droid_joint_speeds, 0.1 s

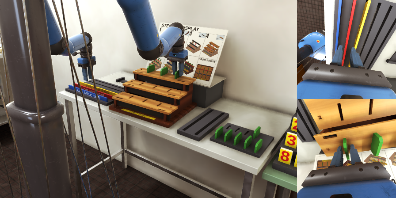R joints -6 29 71 -2 -90 11, 641 -167 186, 17 -2 -99, 9 100 -1, 25. L joints 16 21 69 0 -90 -117, 543 351 102, 0 0 -100, 98 -18 0, 27. Torso joints 845. Base. Camera -677 -716 636, 81 44 -39, 48 -88 0

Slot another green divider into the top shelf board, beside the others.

[0.00, 0.01, -0.02, 0.00, 0.01, 0.00, 0.69, 0.00, 0.01, -0.02, 0.00, 0.01, 0.00, 0.72, 0.001, 0.000, 0.000, 0.00]
